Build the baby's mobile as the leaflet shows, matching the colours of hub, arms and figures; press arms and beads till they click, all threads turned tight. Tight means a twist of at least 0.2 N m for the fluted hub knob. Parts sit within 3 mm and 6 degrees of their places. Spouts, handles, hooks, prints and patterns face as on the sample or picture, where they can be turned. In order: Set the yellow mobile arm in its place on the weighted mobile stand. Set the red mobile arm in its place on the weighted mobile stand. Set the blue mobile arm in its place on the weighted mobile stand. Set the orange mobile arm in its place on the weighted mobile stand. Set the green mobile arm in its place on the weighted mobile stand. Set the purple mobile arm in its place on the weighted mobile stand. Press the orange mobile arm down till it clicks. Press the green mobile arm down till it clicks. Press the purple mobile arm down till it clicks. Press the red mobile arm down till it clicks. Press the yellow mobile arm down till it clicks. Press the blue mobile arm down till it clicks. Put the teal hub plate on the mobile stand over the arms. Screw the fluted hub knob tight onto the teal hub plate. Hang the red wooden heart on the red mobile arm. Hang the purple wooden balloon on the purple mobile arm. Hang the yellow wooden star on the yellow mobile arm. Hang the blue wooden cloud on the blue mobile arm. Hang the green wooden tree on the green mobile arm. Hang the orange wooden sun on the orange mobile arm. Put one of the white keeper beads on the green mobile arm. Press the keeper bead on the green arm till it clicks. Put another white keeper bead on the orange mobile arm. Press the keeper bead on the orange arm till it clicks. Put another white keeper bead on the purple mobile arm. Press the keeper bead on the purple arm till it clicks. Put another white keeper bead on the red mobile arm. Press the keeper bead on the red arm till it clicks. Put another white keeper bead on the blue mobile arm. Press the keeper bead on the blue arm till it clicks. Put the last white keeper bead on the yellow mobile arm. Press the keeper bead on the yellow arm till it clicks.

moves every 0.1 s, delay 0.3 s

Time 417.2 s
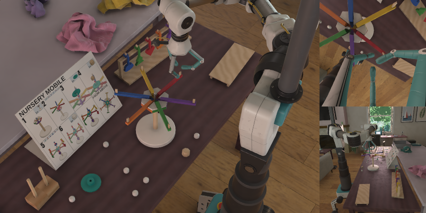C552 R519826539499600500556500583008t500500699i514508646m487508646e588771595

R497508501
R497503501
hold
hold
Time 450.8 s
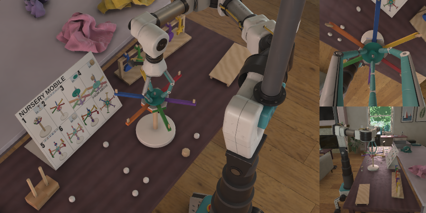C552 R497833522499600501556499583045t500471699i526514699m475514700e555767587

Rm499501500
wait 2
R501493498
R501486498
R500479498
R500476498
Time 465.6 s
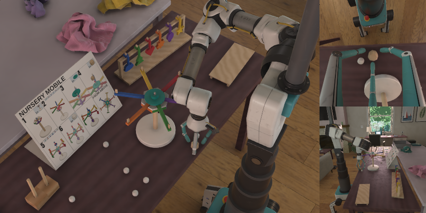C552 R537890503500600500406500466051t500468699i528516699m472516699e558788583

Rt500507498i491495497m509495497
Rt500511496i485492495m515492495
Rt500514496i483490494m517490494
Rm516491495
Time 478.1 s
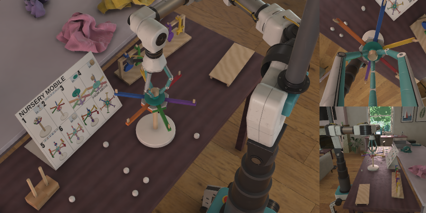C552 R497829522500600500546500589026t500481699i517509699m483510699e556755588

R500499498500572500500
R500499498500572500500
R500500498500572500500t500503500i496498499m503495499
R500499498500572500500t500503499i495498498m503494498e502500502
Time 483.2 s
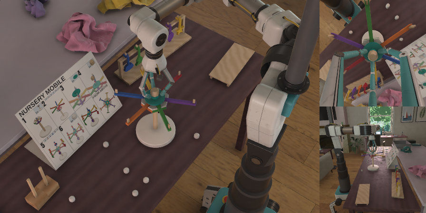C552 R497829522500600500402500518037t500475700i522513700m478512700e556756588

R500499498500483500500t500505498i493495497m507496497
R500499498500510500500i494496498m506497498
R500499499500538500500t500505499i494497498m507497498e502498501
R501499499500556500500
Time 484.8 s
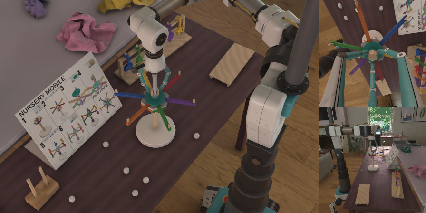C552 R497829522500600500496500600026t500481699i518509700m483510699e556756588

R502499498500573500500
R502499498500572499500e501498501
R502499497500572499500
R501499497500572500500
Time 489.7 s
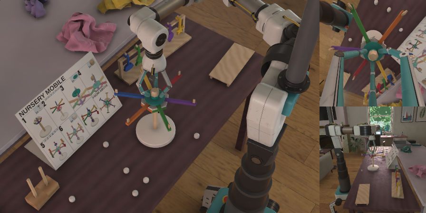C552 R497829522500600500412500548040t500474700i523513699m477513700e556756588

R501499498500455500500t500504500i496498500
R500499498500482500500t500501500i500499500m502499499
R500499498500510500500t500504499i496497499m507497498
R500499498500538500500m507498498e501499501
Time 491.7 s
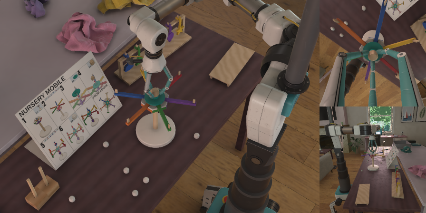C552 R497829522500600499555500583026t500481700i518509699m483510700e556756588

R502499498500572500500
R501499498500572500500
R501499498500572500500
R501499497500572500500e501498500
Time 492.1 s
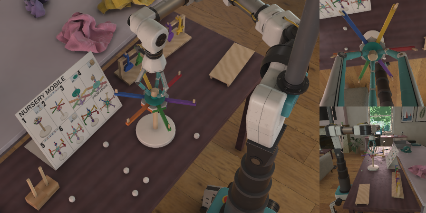C552 R497829522500600500599500514026t500481699i517509699m483509700e556755588

R501499497500572500500
R501499497500572500500
R501499497500572500500
R501499498499572500500
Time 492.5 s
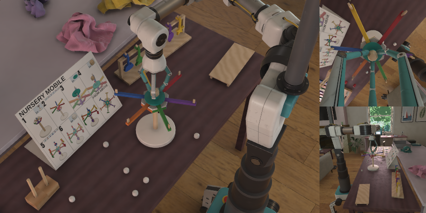C552 R497829522500600500577500436026t500481699i517509699m482509700e556755588

R500499498499571500500e502499501
R500499498500561500500
R500499498500548500500t500505499i495501499m506496498
R500499498500529500500
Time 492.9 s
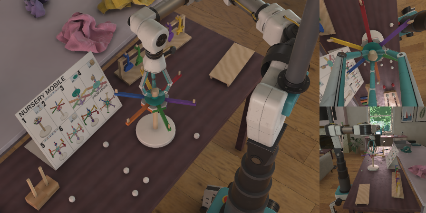C552 R497829522500600500503500400026t500481699i517509699m482509700e556755588

hold
Rm507496498
R500499498
hold
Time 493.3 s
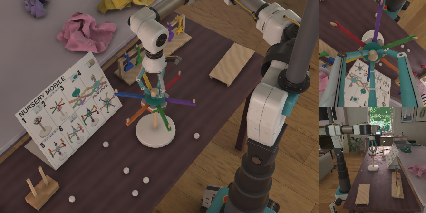C552 R497829522500600500445500416026t500481699i517510699m482509700e556754588

hold
R500499498500489500500t500502500i498500500m504498499
R500499498500475500500t500499500i500499500m500499500
R500499498500456500500i501500500m499501500
R500499498500442500500t500499500i502501500m499502500
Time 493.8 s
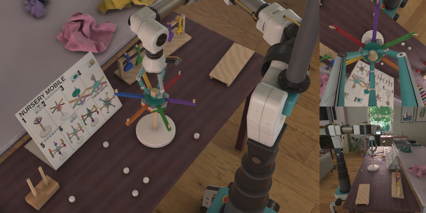C552 R497829522500600500442500418026t500481699i517510699m482509700e556754588

R500499498500433500500t500499500i502502500m499502500
R500499498501430500500t500498500i503502500m498502500
R501499499501428500500t500494500i504503500m496503500
R501499499500428500500m497503499e503498502
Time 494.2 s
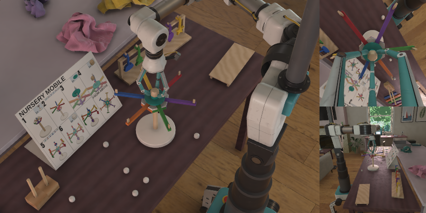C552 R497829522500600500472500404029t500479700i517510699m480509700e556755588

R501499499500428500500
R500499499500428500500t500500499i501500500
R500499499500428501500t500501500i501500500
R500499498500428501500
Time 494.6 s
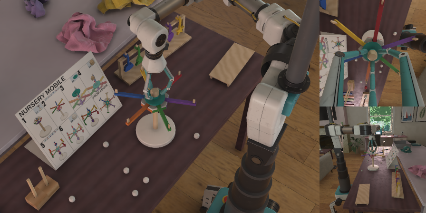C552 R497829522500600500551500414038t500474700i521513699m477512700e556755588

R501499499500428500500
R501499499500428500500
R501499499500428500500
R500499498500428500500
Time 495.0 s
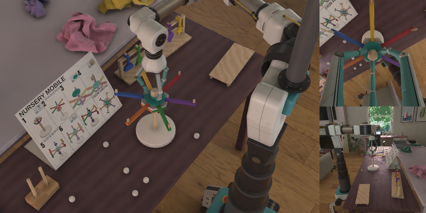C552 R497829522500600500600500491041t500473700i523513699m476514699e556755588

R501499498500428500500e501498501
R500499498500428500500
R500499499500428501500
R500498499500428501500
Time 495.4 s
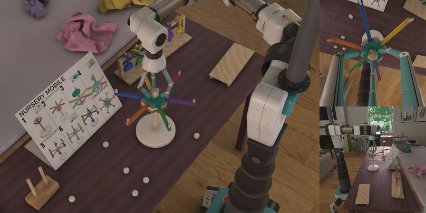C552 R497829522500600500580500560041t500474700i523513699m476514699e556756588

R501499499500428500500
R501499498500428500500
R500499498500428500500
R500499499500428500500e502499501
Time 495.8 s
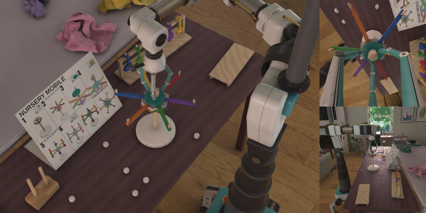C552 R497829522500600500508500600041t500474700i523513699m476514699e556755588

R501499499500428500500
R501499499500428500500t500504500i498499500m502499500
R501500498500428500500t500506500i496498500m504498500
R500499499500430500500t500506500
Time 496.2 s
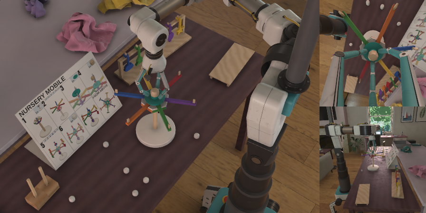C552 R497829522500600500424500565041t500474700i523513699m476514699e556756588

R500499498500440500500t500505500i496498500m504498500
R500499498500455500500i496498500m504498500
R500499498500482500500t500501499i496498500m504497500
R500499499500509500500t500505498i497498498m505498498
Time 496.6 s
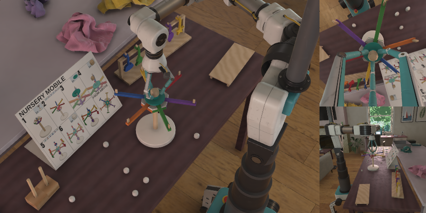C552 R497829522500600500401500487032t500479700i520512699m480512699e556756588

R500499499501536500500t500508498i495497498m507497498e502498502
R500499499501554500500t500507498
R500499498501564500500i494498498m504495498
R500499498500567500500t500504499i495500499m502495499
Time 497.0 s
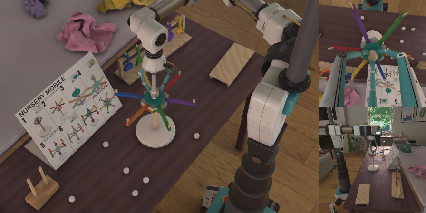C552 R497829522500600499410500457027t500480699i517509699m482511700e556756588

R500499499500568500500
R500499499500569500500e503498502
R501499499500569500500
R501499499500569500500
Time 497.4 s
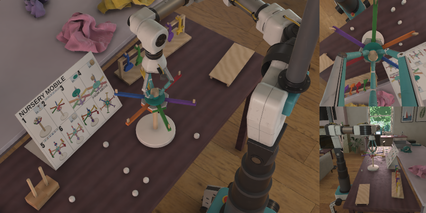C552 R497830522500600500403500522026t500482699i517509699m483511699e556756588

R501499499500569500500i494499499m504496499
R501499499501569500500t500505499i493499498m505495498
R501499499501569500500i492499498
R501499499500568500500e502499502
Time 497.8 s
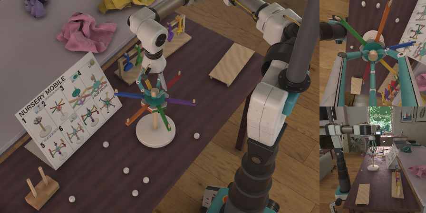C552 R497829522500600500440501580026t500482699i517509699m482511699e556755588

R502499499500568500500
R502499499500568500500
R502499499500569500500
R502499498500569499500
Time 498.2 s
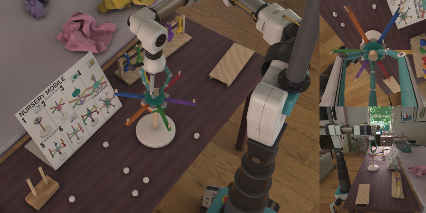C552 R497830522500600500516500599026t500482700i518509699m483510699e556756588

R502499498500569499500
R502499498500569499500
R502499498500568500500e501498500
R502499497500567500500
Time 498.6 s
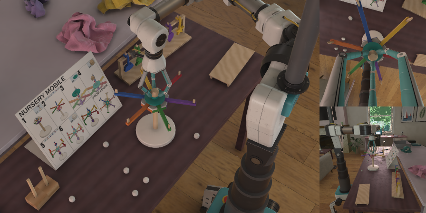C552 R497830522500600500587500548026t500481700i517509699m483510699e556756588

R502499497500557500500
R502499497500545500500
R501499497500528500500
Ri492502498m505496498
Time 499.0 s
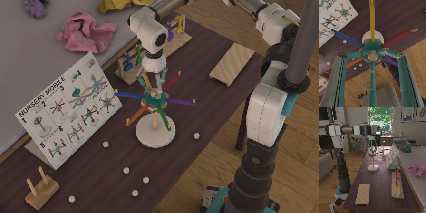C552 R497830522500600500596500471026t500481700i517509699m482510699e556755588

R501499497
hold
hold
Rt501508498i489502498m507493498
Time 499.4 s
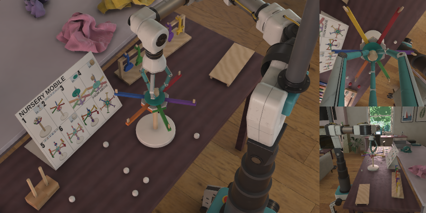C552 R497830522500600500577500436026t500481700i517508699m483511699e556755588

Rt501515495i481498494m515488494
R501502497t501522492i472492490m524483490
R501505497500500499500i473493490m523483490
R501505496500506499500
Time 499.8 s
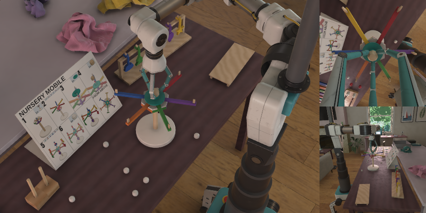C552 R497830522500600500576500435026t500482700i517508699m483511699e556755588

R501504496500514500500i473493490m524482489
R501504496500525500500t501521492i471492489m525481488
R501504496500533500500t501522492i469492489m526480488
R501504496500538500500t501523491i468492488m527479487
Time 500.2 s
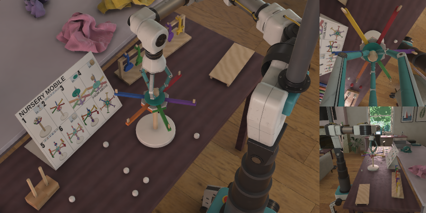C552 R497830522500600500574500433023t500483699i516508698m483511699e556756588

R501504497500540500500t501526490i465491486m529477486e502501501
R501504497500535500500t501526490i464492485m529476485e502501501
R501504497499528499500t501527489i461492484m529474484e503501502
R501504496499517499500t501527489i461493484m529473484
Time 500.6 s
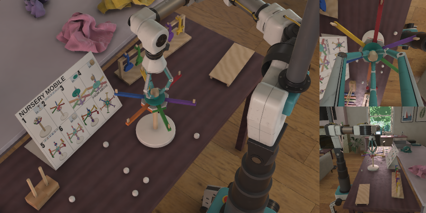C552 R497830522500600500543500410023t500483698i517507698m485512698e556756588

Rt501528489i460494484m529471484
R501503496500503500500t501529488i456493482m530469482
Rt501530488i455494481m531468481
Rt501529488m530467481
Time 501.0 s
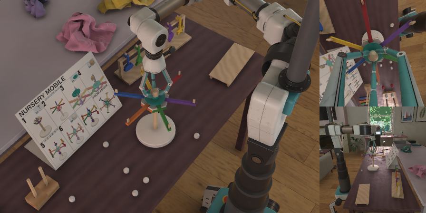C552 R497830522500600500516500401023t500484698i518505698m486513698e556755588

Rt501529488i455495481
R501503496500503500500t501529488i455496481
R501503496500508500500t501530488i454496481m530466481
R501503496500514500500
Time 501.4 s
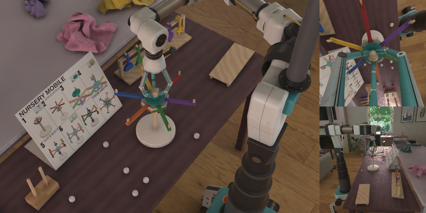C552 R497830522500600500513500401023t500484698i517506698m486513698e556755588

R501503496500521500500t501530488i453497481m530465481
R501503496500524500500t501530488i453498481m529464481
R501504496500522500500t501529488
R500504496500516500500t501529488i453499481m528463481
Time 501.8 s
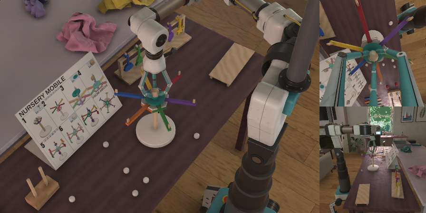C552 R497830522500600500504500400023t500484698i517506698m486513698e556755588

R500503496500510500500t501529488i453500481
Rt501529488i452501480m528462480
Rt502530488i451501480m528461480
Rt502530488m528460480
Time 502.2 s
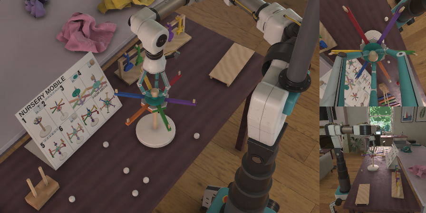C552 R497830522500600500482500402023t500484698i517505698m486513698e556755588

Rt502531487i450502479m528459479
Rt502530488
R500503497500506500500t502530488m528458479
R500503497500512500500t502531488
R500503497500521500500t502531487m527457478
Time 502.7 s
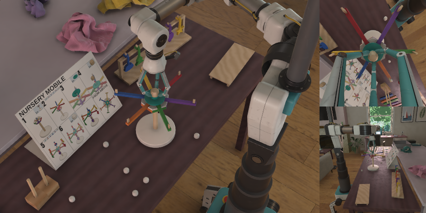C552 R497830522500600500480500402023t500484698i517505698m485513698e556756588

R500503497500526500500t502531487
R500503497500526500500t502530488i451502480m526456479
R500503497500522500500t502531487i450503479m526454478
Rt502531487
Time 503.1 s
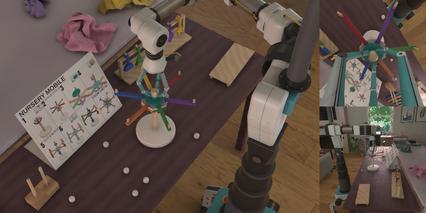C552 R497830522500600500466500406023t500484698i517504697m486514698e556756588

R500503496499508499500t502531487i449505480
Rt502531488i449506481m522452479
Rt502530488i450506481m521453480
R501503496500502500500t502530488m520453480
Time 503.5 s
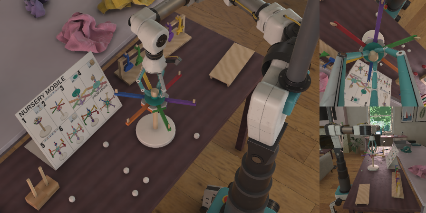C552 R497830522500600500447500415023t500484698i519501697m489516697e556756588

Rt502529489i451506482m519454482
Rt503529489i452506482m518455482
Rt503528489
R501502496t503528489i453506483m518456483
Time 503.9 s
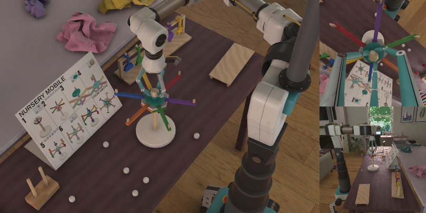C552 R497830522500600500446500416023t500484698i519501697m490516697e556756588

R501500496t503528489
R500499496t501515495i475503493m515483493
Rt500501500i501500500m501500500
Rt500499500m500501500
R499500497t500499500i503501500m499500500
Rt500499499i502502500
Rt500499499i502503500m498500500
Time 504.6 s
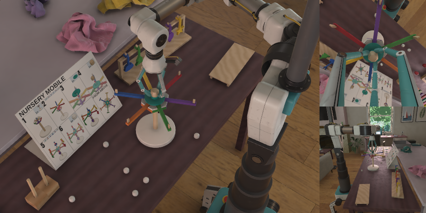C552 R498830522500600500445500416025t500482698i518501697m489518698e556756588

Rt500495500i503506501m493499501
Rt500494501i502508502m492497501
Ri501508502m493497501
Rt500498501i500505501m496498501
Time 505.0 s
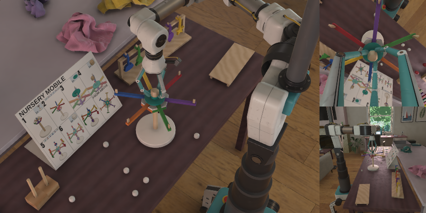C552 R497830522500600500445500417030t500479698i522502697m487518698e556756588

R501498499500493500500i500503500m497499500
R501496499500482500500i500502500m498499500
R500495500500465500500
R500496499500448500500
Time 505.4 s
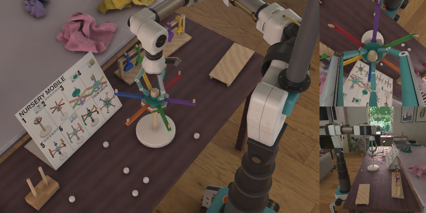C552 R497830522500600500445500417039t500473699i523511699m479515699e556756588

R500498499500436500500e502497502
R501499498500430500500
R501499499500428501500
R500498499500427501500
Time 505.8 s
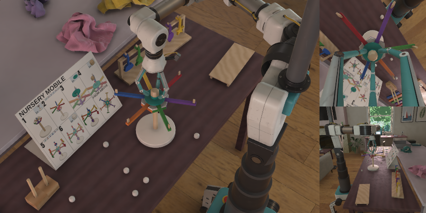C552 R497829522500600500476500403040t500473700i523513699m477514699e556756588

R500499499500427501500
R500500498501427500500
R500500498501427500500
R501499498500427500500e502498501
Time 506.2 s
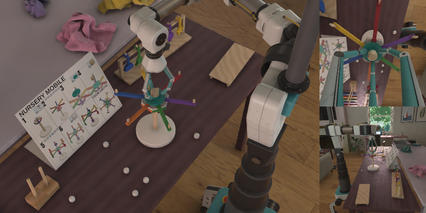C552 R497829522500600499555499416040t500473700i523513699m477514699e556755588

R501499499500433500500
R501499499500444500500
R501500499500461500500t500505500i496498500m503498500
R500499498500479500500
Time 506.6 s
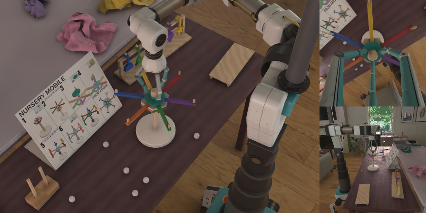C552 R497830522500600500599500487040t500473700i523513699m477514699e556756588

Rt500505500i496498500m503498500
Rt500505500i496498500m503498500
Ri496498500m503498500
Rt500500499m503498500
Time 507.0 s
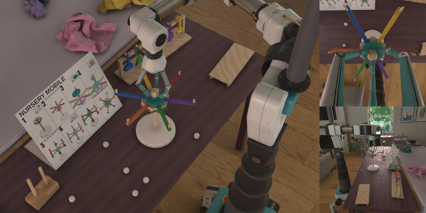C552 R497830522500600500592500538034t500477700i520511699m479512699e556755588

Rt500508498i492495498m507496498
Rt500522492i476486489m524486490
Rt500534487i462478480m537478481
Rt500533486i461477479m538478480
R501500499t500525491i470481486m529484487
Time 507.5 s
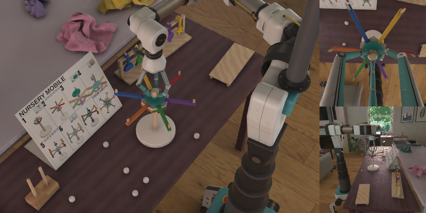C552 R497830522500600500592500540028t500479699i517510700m482510699e556755588

R501503499t500522492i474483488m526487489
R501505499500504500500t500524491i470481485m529485487
R501505499500511500500t500527490i467479483m532483485
R501505500500521500500t500529489i464477481m535481483
R501504500500531500500t500531488i461477480m536479482
